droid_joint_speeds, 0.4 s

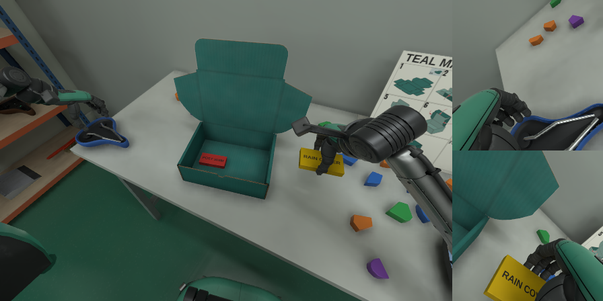R joints 33 34 -34 129 19 -100 48, 461 -133 131, 1 0 -100, 100 -5 1, 54, tips 16 12 124, 21 81 125, 4 81 125, -12 81 122, -27 77 109. L joints 37 74 -28 64 98 -56 -38, 517 584 88, -1 0 -100, -97 23 1, 66, tips 15 -7 124, 21 -87 126, 4 -87 125, -12 -88 122, -27 -89 109. Torso joints 243. Base. Head 13 43. Camera 134 19 510, 62 17 -77, 22 -97 -3

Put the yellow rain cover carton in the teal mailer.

[0.33, -0.56, -0.45, -0.31, -0.33, -0.23, 0.16, 0.59, 0.000, 0.000, 0.000, 0.000, 0.000, 0.000, 0.000, 0.000, 0.000, 0.000, 0.000, 0.000, 0.000, 0.000, 0.000, 0.00, 0.00, 0.00, 0.00, 0.00, 0.00, 0.00, 0.31, 0.000, 0.000, 0.000, 0.000, 0.000, 0.000, 0.000, 0.000, 0.000, 0.000, 0.000, 0.000, 0.000, 0.000, 0.000, 0.000, 0.000, 0.000, 0.000, 0.00, 0.00]
